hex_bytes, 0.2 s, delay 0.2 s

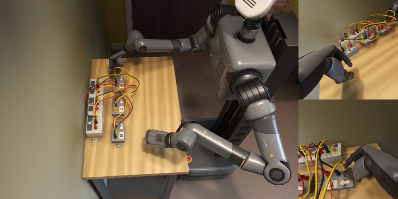R -170 1122 895, -6 73 -68, -93 20 30, 0, tips 16 35 123, 24 57 125, 6 45 64, -14 42 57. L 34 1111 506, -13 94 31, 98 17 -11, 6, tips 17 -31 124, 25 -62 125, 6 -44 75, -13 -40 67. Base. Camera 1187, 1 84 54, 100 -1 0

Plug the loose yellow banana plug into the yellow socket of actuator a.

7DE8148448A67D0768FFF8158797BC7FF7877B08007FE7F2800800800800800800800800800EF2800800800800800800800800800800800800800800800
